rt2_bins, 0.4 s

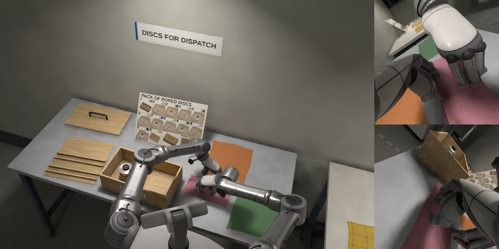R 619 41 30, 12 0 -99, 6 100 0, 37, tips 14 24 134, 25 77 135, 6 78 135, -11 79 131. L 699 39 31, -13 1 -99, 6 100 0, 37, tips 14 -24 134, 25 -77 135, 6 -77 135, -11 -78 131. Base. Camera -464 -180 1539, 70 22 -68, 32 -95 2

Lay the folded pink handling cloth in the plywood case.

0 129 129 123 128 128 128 164 128 128 128 128 128 128 128 128 128 128 128 128 127 128 121 128 128 128 163 128 128 128 128 128 128 128 128 128 128 128 128 128 128 128
